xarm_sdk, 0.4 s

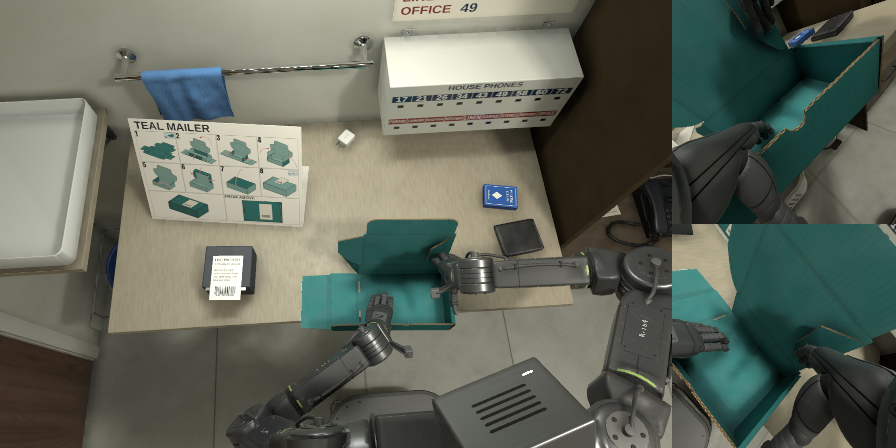R 396 -88 940, -34 -4 -94, 93 11 -34, 81, tips 13 -31 89, 18 112 89, 3 110 91, -11 111 88, -26 105 69. L 345 45 807, -11 -10 -99, -97 24 8, 81, tips 13 31 89, 17 -110 90, 4 -111 90, -11 -111 88, -26 -105 70. Base. Camera 110 182 2052, 39 -2 -92, -7 -100 -1
right.set_servo_cartesian([396.1, -87.6, 939.8, -159.9, -0.1, 96.6])
right.set_gripper_position(850)
right.move_thumb(12.8, -31.0, 88.7)
right.move_index(18.4, 111.5, 88.8)
right.move_middle(2.9, 109.9, 91.2)
right.move_ring(-10.7, 111.2, 88.0)
right.move_little(-25.9, 105.5, 69.5)
left.set_servo_cartesian([345.5, 45.2, 806.6, 175.2, -7.3, -103.1])
left.set_gripper_position(850)
left.move_thumb(12.7, 31.3, 88.9)
left.move_index(17.3, -110.5, 89.9)
left.move_middle(3.5, -111.4, 90.2)
left.move_ring(-10.8, -110.9, 87.5)
left.move_little(-25.7, -104.9, 70.2)
base.move(0.0, 0.0, 0.0)

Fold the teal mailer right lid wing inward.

right.set_servo_cartesian([420.4, -67.7, 935.0, -159.9, -0.1, 84.2])
right.move_index(18.1, 111.0, 88.8)
right.move_middle(4.1, 111.2, 90.0)
right.move_ring(-10.6, 111.4, 87.9)
right.move_little(-25.3, 105.5, 69.4)
left.set_servo_cartesian([340.0, 45.9, 794.8, 170.9, -7.7, -103.0])
left.move_thumb(12.3, 30.5, 88.8)
left.move_index(17.3, -110.4, 89.9)
left.move_middle(4.2, -88.1, 101.1)
left.move_ring(-10.8, -110.8, 87.6)
left.move_little(-25.8, -105.9, 69.0)
base.move(0.1, 0.0, 0.0)
